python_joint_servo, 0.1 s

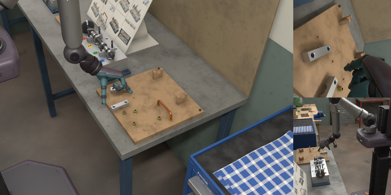R joints 9 57 -13 125 6 -45 -28, 441 -196 52, 0 -50 -87, 100 1 0, 71, tips 15 -12 123, 15 104 124, 6 44 77, -10 40 67, -21 39 63. Torso joints 854. Base. Camera -12 -1066 971, 41 60 -69, 84 -53 3
arm.servo_j([0.148, 0.990, -0.234, 2.181, 0.105, -0.784, -0.489])
arm.gripper.move(0.071)
arm.move_thumb(0.015, -0.012, 0.123)
arm.move_index(0.015, 0.104, 0.124)
arm.move_middle(0.006, 0.044, 0.077)
arm.move_ring(-0.010, 0.040, 0.067)
arm.move_little(-0.021, 0.039, 0.063)
torso.move(0.854)
base.move(0.000, 0.000, 0.000)

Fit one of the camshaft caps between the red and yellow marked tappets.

arm.servo_j([0.154, 1.002, -0.233, 2.174, 0.101, -0.790, -0.487])
arm.gripper.move(0.065)
arm.move_thumb(0.016, -0.008, 0.124)
arm.move_index(0.015, 0.099, 0.125)
arm.move_middle(0.006, 0.043, 0.075)
arm.move_little(-0.021, 0.039, 0.059)
